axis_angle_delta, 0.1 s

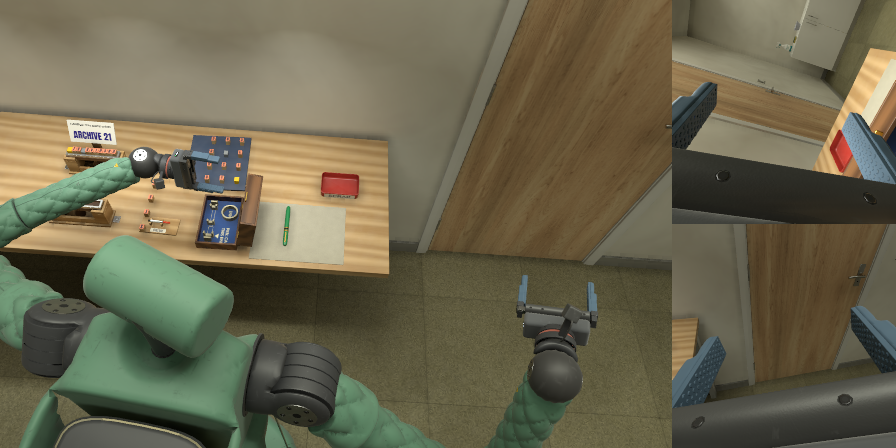R 331 -700 555, 97 -15 -19, -9 -95 29, 110. L 640 118 297, 1 -100 0, -8 0 -100, 110. Camera -223 -296 1482, 55 4 -84, 17 -98 6

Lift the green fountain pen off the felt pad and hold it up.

right position: 2.2 1.1 -3.9; rotation: 0.40 0.52 0.76 8.6
left position: 0.0 0.0 0.0; rotation: -1.00 0.04 -0.03 0.1
